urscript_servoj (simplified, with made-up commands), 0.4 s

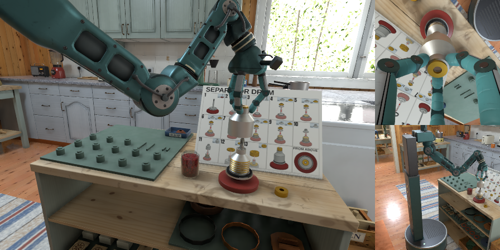R joints 35 47 96 -23 -107 -160, 478 -347 231, 0 0 -100, -35 94 0, 29, tips 0 -23 152, 20 12 152, -20 12 152. Torso joints 628. Base. Camera -102 -421 340, 89 37 -28, 39 -92 3
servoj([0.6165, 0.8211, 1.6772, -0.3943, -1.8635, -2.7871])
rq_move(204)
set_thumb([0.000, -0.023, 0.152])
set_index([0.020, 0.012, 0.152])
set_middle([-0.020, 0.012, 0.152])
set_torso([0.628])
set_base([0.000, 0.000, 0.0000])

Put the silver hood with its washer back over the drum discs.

servoj([0.6361, 0.8271, 1.6660, -0.3904, -1.8578, -2.7797])
rq_move(230)
set_thumb([0.000, -0.011, 0.147])
set_index([0.005, 0.004, 0.145])
set_middle([-0.005, 0.004, 0.145])
set_base([0.000, 0.000, 0.0001])
